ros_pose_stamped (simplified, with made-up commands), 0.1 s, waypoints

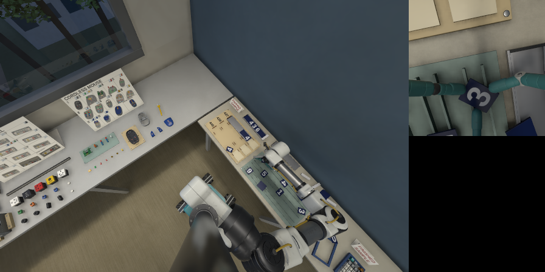R 495 -91 -18, 2 0 -100, 63 -78 1, 38, tips 0 -24 166, 23 12 167, -22 13 166. Base. Camera 20 32 1145, 26 25 -93, 69 -72 0
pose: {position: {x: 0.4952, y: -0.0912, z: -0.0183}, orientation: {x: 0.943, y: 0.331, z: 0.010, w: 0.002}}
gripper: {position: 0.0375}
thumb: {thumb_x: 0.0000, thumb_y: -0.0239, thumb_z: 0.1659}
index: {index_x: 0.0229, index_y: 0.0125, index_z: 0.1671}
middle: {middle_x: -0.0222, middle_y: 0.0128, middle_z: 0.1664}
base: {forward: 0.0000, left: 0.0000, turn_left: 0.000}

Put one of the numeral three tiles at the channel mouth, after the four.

pose: {position: {x: 0.4947, y: -0.0920, z: -0.0134}, orientation: {x: 0.944, y: 0.331, z: 0.010, w: 0.002}}
gripper: {position: 0.0226}
thumb: {thumb_x: 0.0000, thumb_y: -0.0228, thumb_z: 0.1657}
index: {index_x: 0.0179, index_y: 0.0105, index_z: 0.1652}
middle: {middle_x: -0.0190, middle_y: 0.0108, middle_z: 0.1655}
base: {forward: 0.0000, left: -0.0003, turn_left: 0.000}
